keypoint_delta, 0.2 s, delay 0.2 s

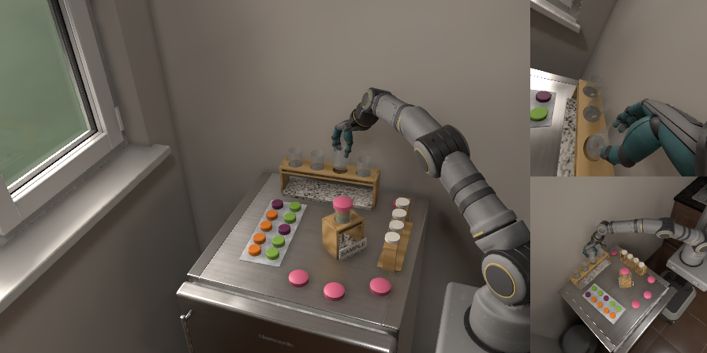R 161 741 1232, -13 99 -7, -42 1 91, 34, tips 13 16 104, 18 62 105, 3 63 105. Base. Camera 906, -5 55 83, 100 8 0

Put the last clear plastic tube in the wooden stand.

R498508500494500514506500487t503534488i499478493m500486496 B500500500
